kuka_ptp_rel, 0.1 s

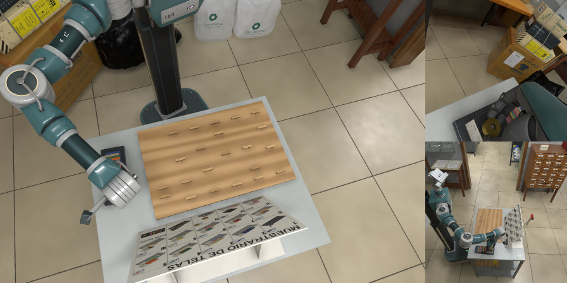R joints 84 62 -102 80 -89 110 3, 437 -429 80, -1 -2 -100, -96 -28 1, 22, tips 15 27 125, 24 64 126, 6 63 126, -10 40 66, -21 39 60. Torso joints 676. Base. Camera 799 -317 946, -35 25 -90, 53 85 3

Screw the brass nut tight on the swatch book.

PTP_REL {A1 0.01, A2 0.03, A3 0.00, A4 0.05, A5 0.00, A6 0.00, A7 0.02}
GRIP(6.0)
SET_thumb({thumb_x 1.5, thumb_y 11.3, thumb_z -4.1})
SET_index({index_x -0.8, index_y -5.8, index_z -1.4})
SET_middle({middle_x -0.5, middle_y -5.7, middle_z -2.4})
SET_ring({ring_x 0.0, ring_y 0.0, ring_z -1.6})
SET_little({little_x -0.1, little_y 0.0, little_z -1.0})
